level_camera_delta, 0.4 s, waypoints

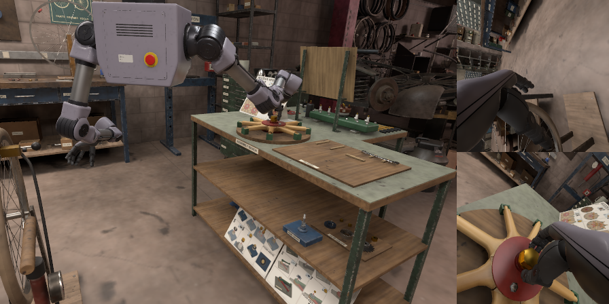R 273 338 1576, 1 100 -1, -52 1 85, 44, tips 15 17 124, 23 76 125, 5 76 125, -11 40 66, -27 38 59. L -703 565 1337, -9 85 -52, 92 -12 -36, 96, tips 15 12 123, 26 -105 124, 5 -106 125, -16 -106 122, -40 -102 103. Base. Camera 1232, 1 33 94, 100 -4 0

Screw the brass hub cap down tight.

R499498502500441502491t500507500i500499500m500497499r500500500l500500500 L500500500m500500500 B500500500
